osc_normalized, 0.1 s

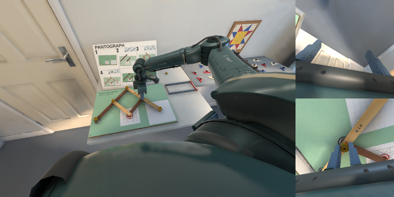R 475 -264 54, 0 0 -100, -90 44 0, 20. L 415 379 329, 0 0 -100, 0 100 0, 110. Base. Head -35 49. Camera 93 -44 531, 54 -37 -75, -57 -82 0

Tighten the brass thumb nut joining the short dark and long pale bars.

[0.000, 0.000, 0.000, 0.000, 0.000, 0.000, 1.00, 0.000, 0.000, 0.000, 0.000, 0.000, 0.000, -1.00, 0.000, 0.000, 0.000, 0.000, 0.000]
